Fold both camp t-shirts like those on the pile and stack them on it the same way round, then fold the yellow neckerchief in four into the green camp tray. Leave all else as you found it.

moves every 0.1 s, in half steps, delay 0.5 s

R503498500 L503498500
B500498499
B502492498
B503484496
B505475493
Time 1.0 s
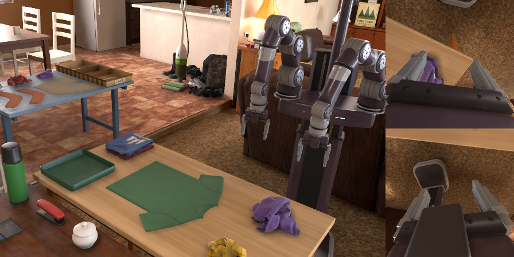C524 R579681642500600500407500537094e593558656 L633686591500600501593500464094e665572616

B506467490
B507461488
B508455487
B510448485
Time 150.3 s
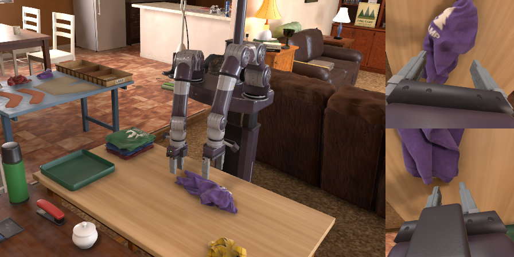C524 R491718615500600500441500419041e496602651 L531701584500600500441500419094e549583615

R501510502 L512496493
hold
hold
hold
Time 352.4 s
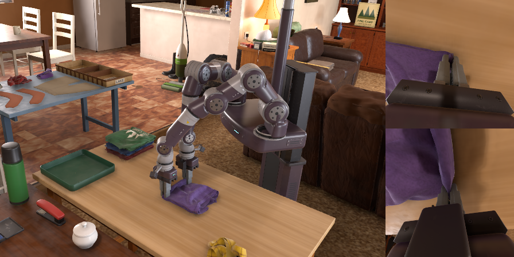C524 R502728609504600496421505561008e510603622 L482729582504600497420504560008e528621587

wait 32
L504502501
R504498501e498500499 L504496501e500496500
R504486501e498488499 L502486501e500486500
R503474503e498476499 L502474501e498474499
R501462503e497464501 L502462501e500464500
R501452503e499454502 L502450501e502456501
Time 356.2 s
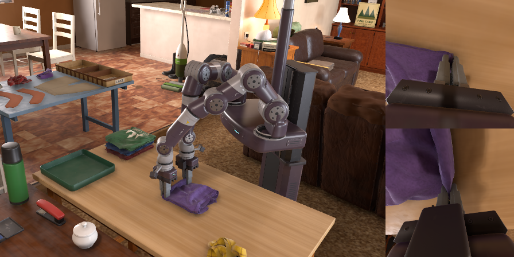C524 R502728609504600496421505561008e510603622 L482729582504600497420505560008e528621587

R503448503e499452502 L502448501e500452500
R504452501e499454502 L501450503e498454499
R502456501e497460501 L499456502e500460500
R499458502e497460501 L500458500e500462500
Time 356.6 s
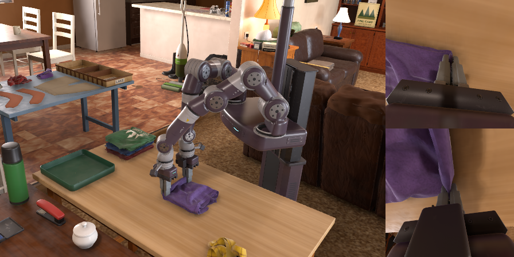C524 R502725609504600497421505561008e510600622 L482726582504600497420505560007e528618587

R501458503e497460501 L502458501e498460499
R502458501e498460499 L502456501e498458499
R502456501e498460499 L501454503e500458500
R502456501e497458501 L501456503e500460500
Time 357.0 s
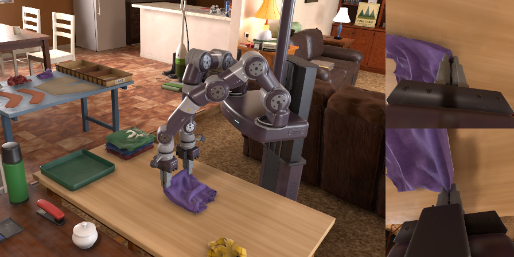C524 R502713609504600497421505561008e510588623 L482714582504600497420504560007e528605588

R501458503e497460501 L502458501e498460499
R501458503e497460501 L502458501e498460499
R502460501e497462501 L502460501e498462499
R502462501e498464499 L501460503e498464499
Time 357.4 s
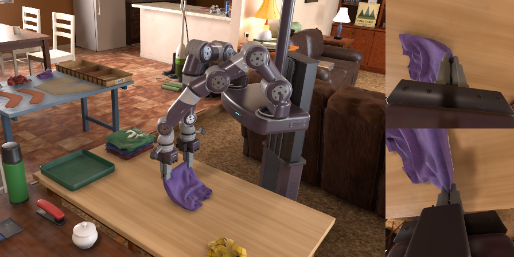C524 R502705609504600497421505561008e510581623 L482706582504600497420505560007e528598587

R502460501e497462501 L501458503e500462500
R501460503e497462501 L502460501e500462500
R503460503e497462501 L502460501e498462499
R501462503e498464499 L502462501e498464499
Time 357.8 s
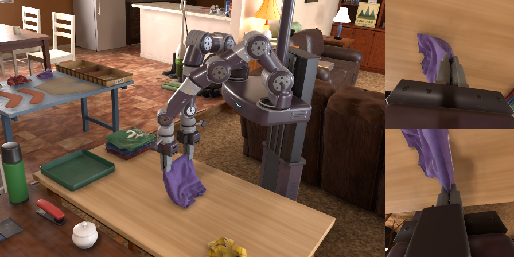C524 R502696609504600497421505561008e510571623 L482697582504600497420505560007e528589587

R502470501e496472499 L501470503e496472499
R502484501e496486499 L501484503e498484499
L502494501
hold
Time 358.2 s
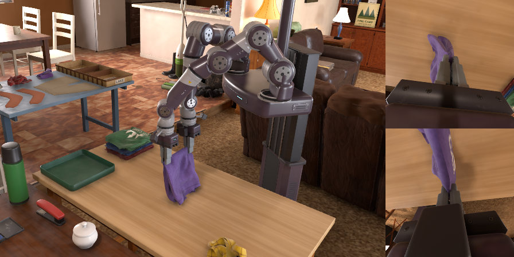C524 R502687609504600497421505561008e510563623 L482688582504600497420505560007e528580587

hold
hold
hold
hold
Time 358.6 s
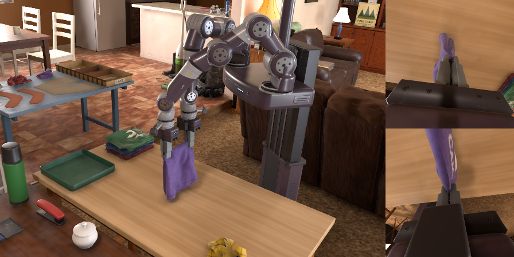C524 R502682609504600497421505561008e510557622 L482682582504600497420505560007e528574587

hold
hold
hold
hold
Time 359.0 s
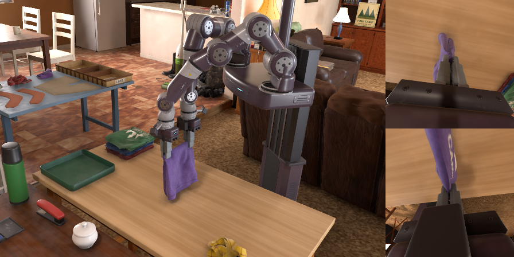C524 R502682609504600497421505561008e510557622 L482682582504600497420505560007e528574587

hold
hold
hold
R501474503495496496500 L502474501499498502500
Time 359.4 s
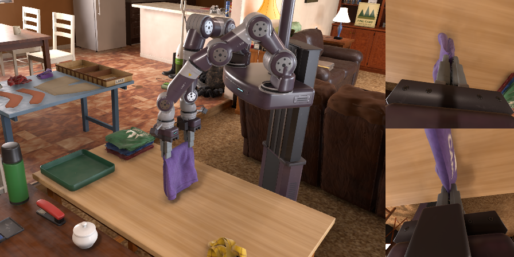C524 R502682609504600497421505561008e510557622 L482682582504600497420505560007e528574587

R499450502491494495500 L504450501501496503500
R498444506491492495500 L503444503501494503500
R498448508492490493500 L502448501501492503500
R491454510493486496500 L502454501501486503500
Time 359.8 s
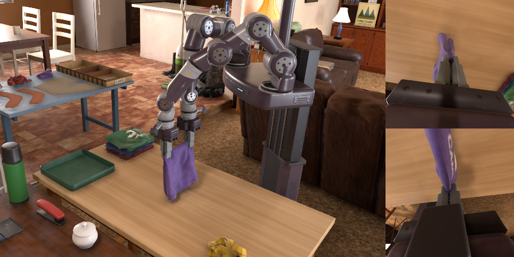C524 R502681609504600497421505561008e510557622 L482682582504600497420505560007e528574587

R484460512496482501500 L499458502501480503500
R479462514497478501500 L499460504502478501500
R474464517497476501500 L501462504500476500500
R473468519497476503500 L501466504500476500500
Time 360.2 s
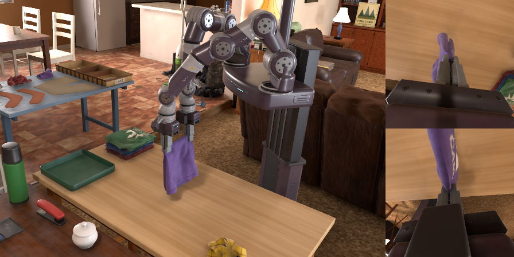C524 R502673609507599492419510558008e510549627 L482674582502600498418503558007e530567587

R471470518497476503500 L500470506500476500500
R471474518497476503500 L498474506502476501500
R472480516497476503500 L500480506502476501500
R472484515497476503500 L500484506500476500500
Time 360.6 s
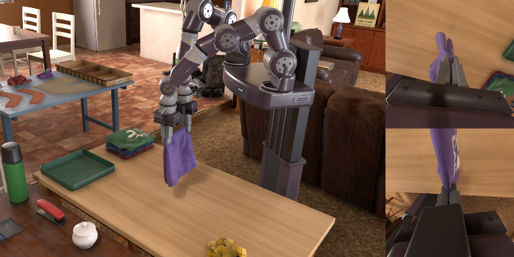C524 R498664612509599490412512546008e509542633 L482665582500600499411500546007e533560587

R471486514499476504500 L500484508500476500500
R473488513499476504500 L499486510500476500500
R473490513497478503500 L501488511500476500500
R473490513497478503500 L501490511500476500500
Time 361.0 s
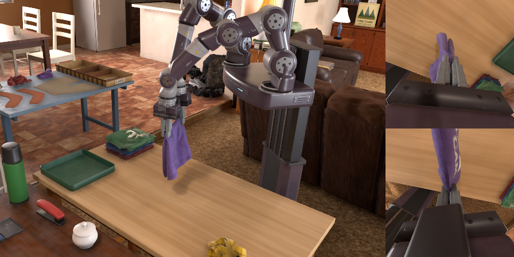C524 R491658616508599489405511529008e507537639 L482659583500600500404500529007e535556588

R473492513497476503500 L501490511500476500500e496492505
R476494509497476503500 L503492511500478500500e496492505
R476494509497476503500 L505494512500476500500e496494505
R479496508499476504500 L505496512500476500500
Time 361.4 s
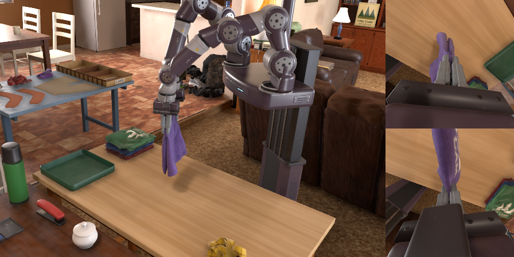C524 R485655618508599489401509511008e505536642 L481656585500600500401500511007e535554589

R479494508499476504500 L505494512500476500500
R479496506497476503500 L507496513502476501500
R482496505497478503500 L509496513502478501500
R491498503499488502500 L506498508500486500500
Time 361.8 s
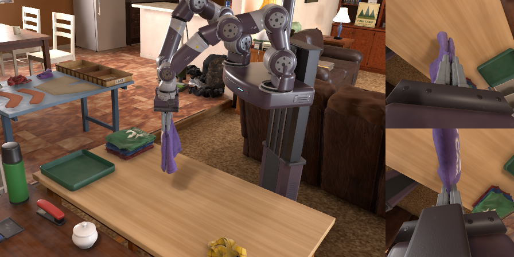C524 R478653621508599489401507493008e502536645 L481654587500600500400500493007e535553590

R497498501499496502500
hold
hold
hold
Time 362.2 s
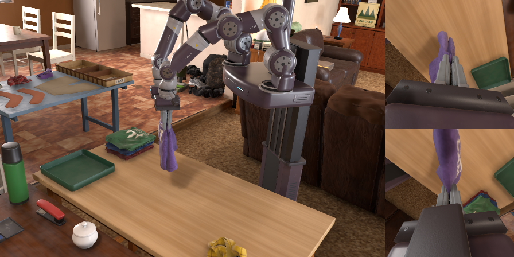C524 R473652622508599489403504474008e500537647 L481653590500600500403500475007e536552591

hold
hold
hold
hold
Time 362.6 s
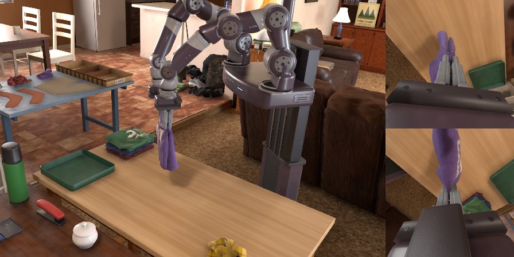C524 R471652623507599489405503469008e499537647 L482653591500600500405500469007e536551591

hold
hold
hold
hold
